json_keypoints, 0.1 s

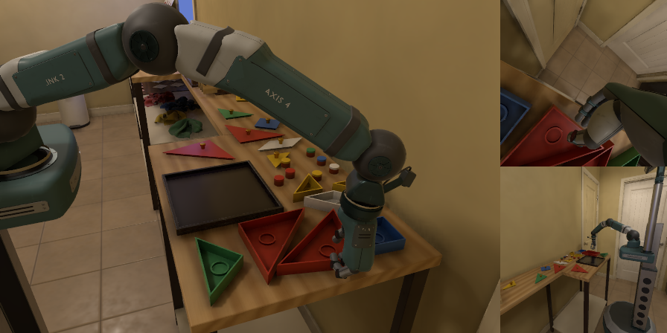R 597 -291 52, 4 64 -76, -24 -73 -63, 17, tips 15 16 124, 21 47 121, 4 48 120. Base. Camera 266 -731 532, 29 83 -48, 94 -34 -1
{"arm": {"points": [593.0, -368.1, 144.1, 602.0, -277.2, 64.2, 593.0, -304.4, 40.8], "thumb": [15.4, 15.9, 124.4], "index": [20.7, 47.5, 120.9], "middle": [4.1, 48.4, 120.1]}, "base": [0.0, 0.0, 0.000]}

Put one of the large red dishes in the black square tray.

{"arm": {"points": [593.1, -366.4, 139.0, 602.2, -275.3, 59.2, 593.2, -302.6, 35.7], "thumb": [15.4, 15.4, 124.4], "index": [20.7, 47.3, 120.8], "middle": [4.1, 48.2, 120.0]}}
